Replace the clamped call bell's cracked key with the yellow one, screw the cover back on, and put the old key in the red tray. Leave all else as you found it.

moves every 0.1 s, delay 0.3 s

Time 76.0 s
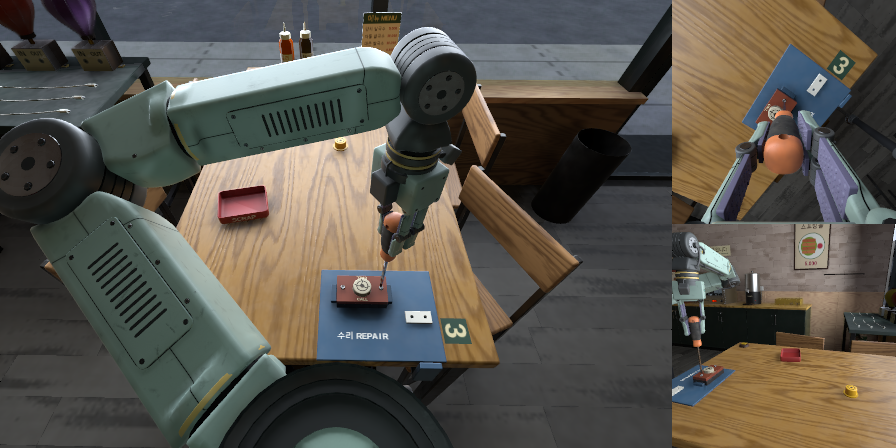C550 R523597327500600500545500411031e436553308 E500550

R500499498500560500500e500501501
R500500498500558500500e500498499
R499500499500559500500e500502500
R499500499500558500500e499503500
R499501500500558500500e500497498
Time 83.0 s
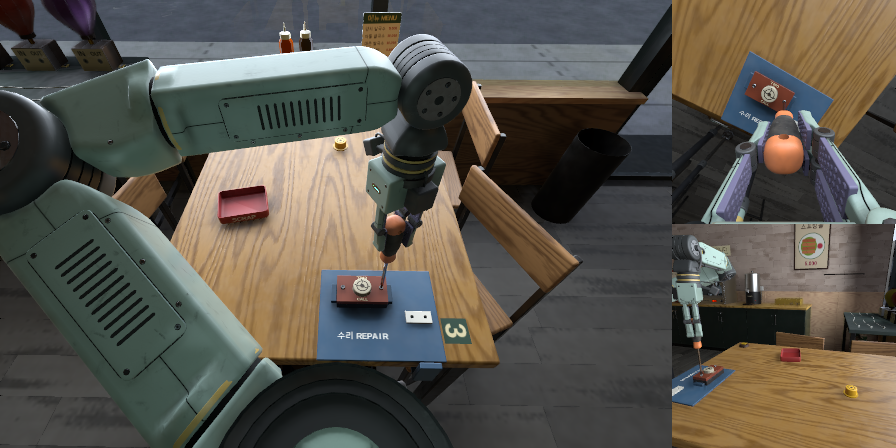C550 R522599327500600500576500564031e436544302 E500550

R500495500500493500500
R501495500500523500500
R501498501500547500500
R501500502500557500500e501523514
R501500502500558500500
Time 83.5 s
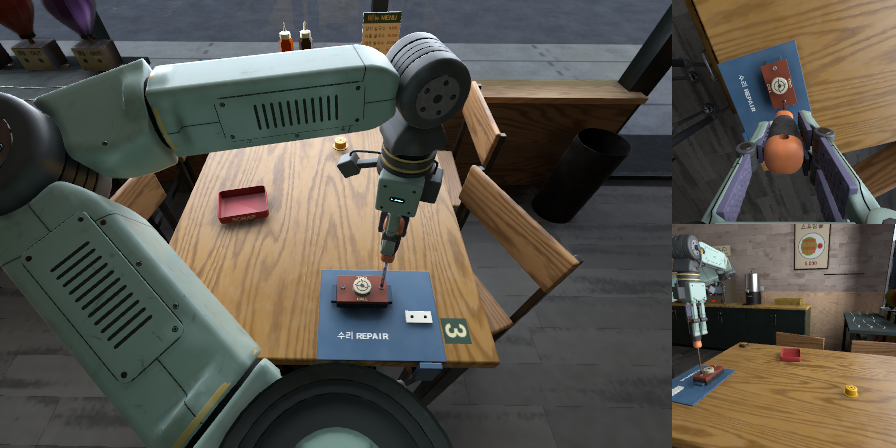C550 R522597327500600500534500594031e435545302 E500550

R502500501501559500500e502509506
R502500501501559500500e502501502
R501499500500559500500e502496500
R502500500500557500500e502502503
R502500499500557500500e502501502
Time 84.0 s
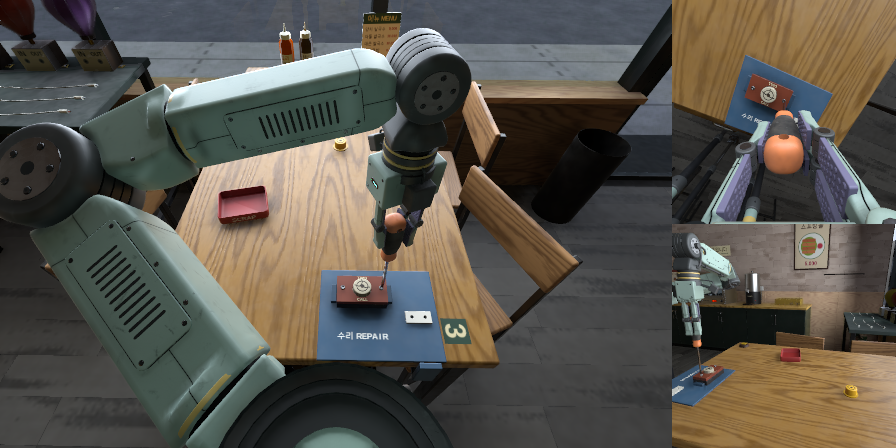C550 R523597327500600500596500527031e436553307 E500550

R502500499500558500500e501496499
R501499499500558500500e501500501
R501500498500558500500e500500501
R501500498500558500500e500503502
R500500498500558500500e499501500
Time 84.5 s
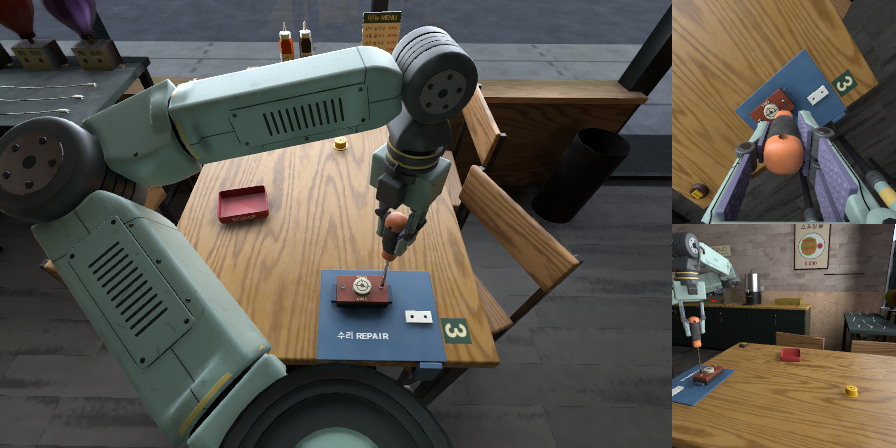C550 R524597327500600500568500426031e437552308 E500550

R500500499500558500500e499497498
R499500499500559500500e499502500
R499500498500559500500e499501499
R499500498500559500500e498497497
R498499499500558500500e499499498
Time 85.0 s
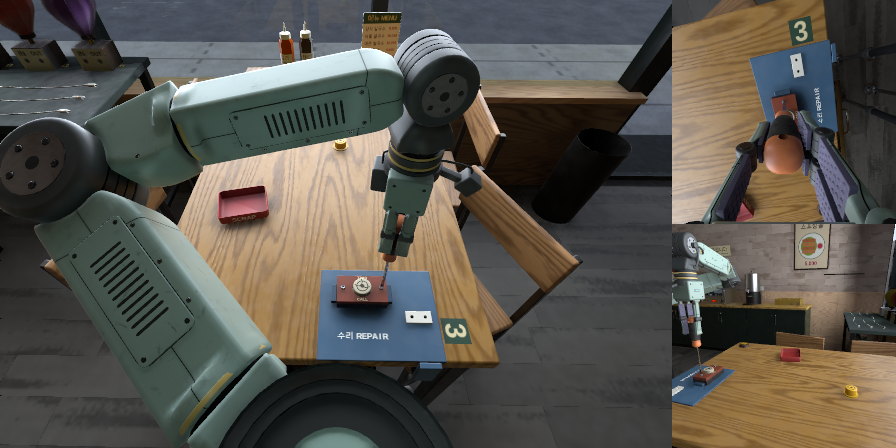C550 R524597326500600500467500406031e437553308 E500550

R498500499500558500500e498500498
R499504500500559500500e498502499
R499506500500554500500e498504500
R499504500500535500500e499505501
R500502500500512500500e499501500
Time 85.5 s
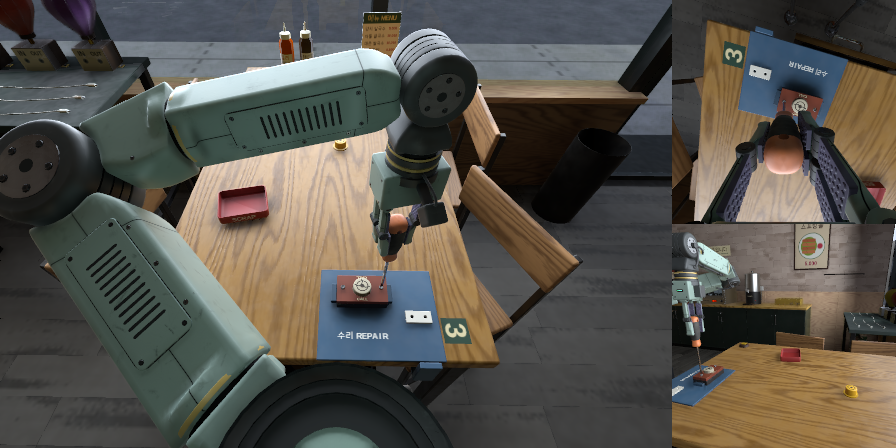C550 R523597326500600500401500487031e436553307 E500550

R500501500
hold
R500501500500496500500
R501501500500476500500
R502501500500454500500
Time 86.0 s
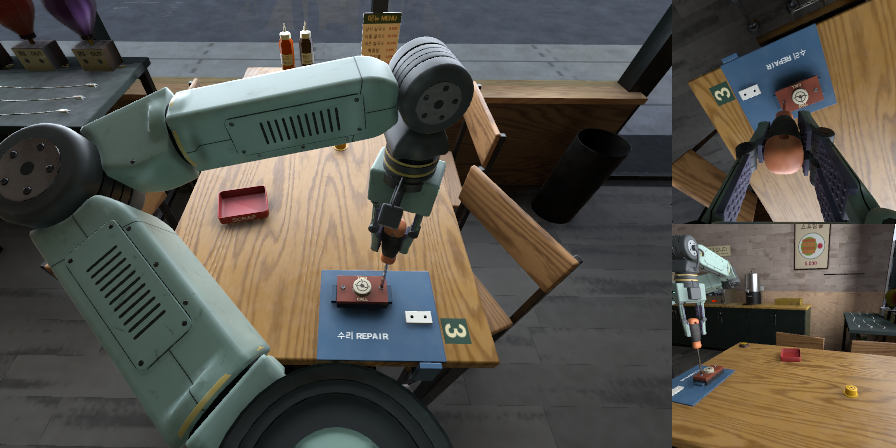C550 R523599326500600500408500539031e436554307 E500550

R502501500500444500500
R501501501500443500500e501485493
R501501501500443500500e501491496
R501501501500442500500e501496499
R501501501500442500500e501502502
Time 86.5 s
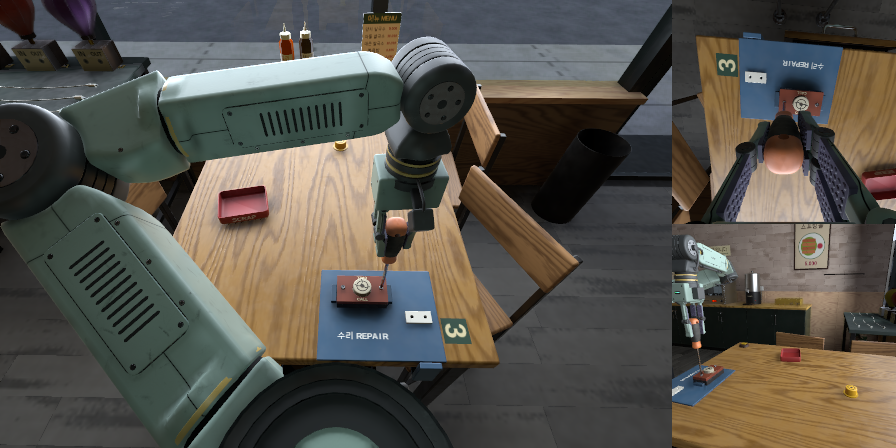C550 R523599326500600500404500473031e436545303 E500550

R501501502500442500500e500502502
R500501502500442500500e500501501
R500501502500443500500e499502501
R499501502500442500500e499500499
R499501502500443500500e499501500
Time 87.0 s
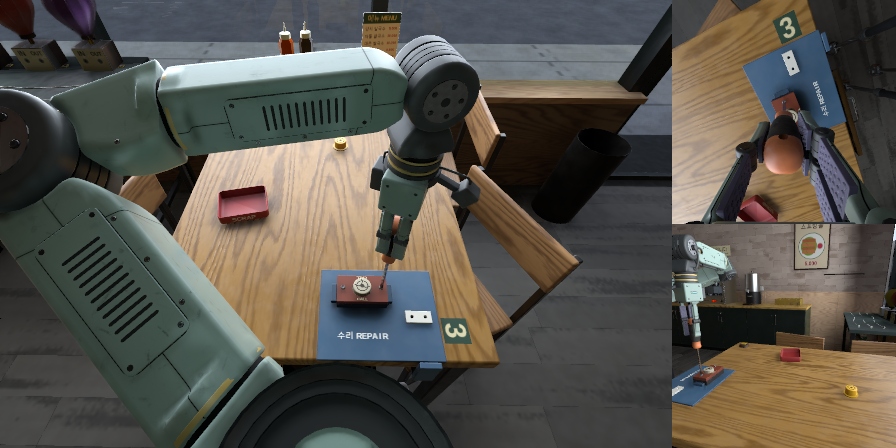C550 R524599327500600500469500405031e437544303 E500550

R499501501500443500500e499501500
R498501501500442500500e499499498
R498501501500442500500e498502499
R498501500500443500500e498500498
R498501500500442500500e499499498
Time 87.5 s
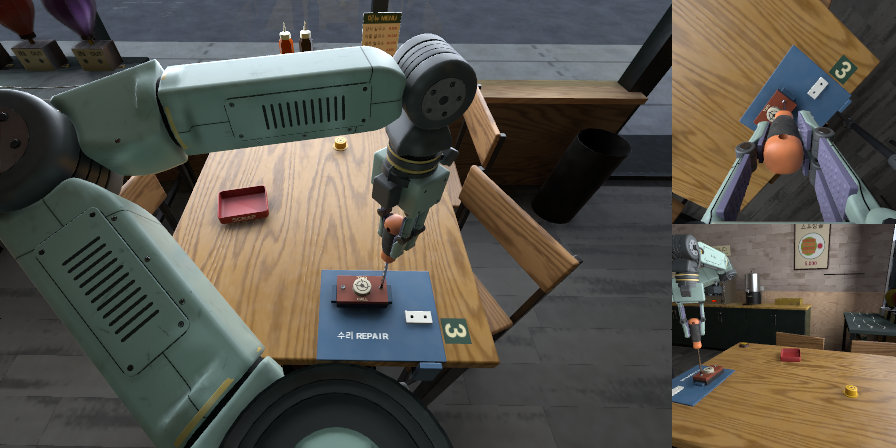C550 R524599327500600500568500427031e437544303 E500550

R498501500500442500500e498504500
R498501500500442500500e499499498
R499501499500442500500e499498498
R499501498500441500500e498503500
R499501499500446500500e499500499
